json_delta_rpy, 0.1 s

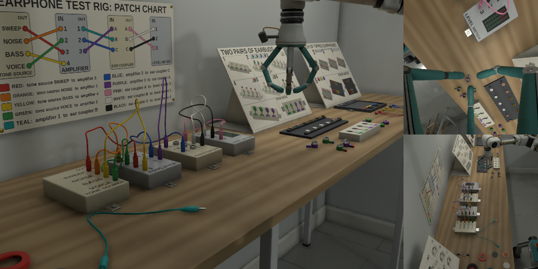R 581 -470 135, 0 0 -100, 47 -88 0, 30, tips 0 -21 167, 18 11 167, -18 10 167. Base. Camera 66 516 318, 62 -75 -25, -77 -64 0

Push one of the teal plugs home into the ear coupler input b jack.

{"arm": {"position": {"x": -10.4, "y": -12.3, "z": -10.2}, "rotation": {"roll": -0.1, "pitch": 0.0, "yaw": -1.2}}}
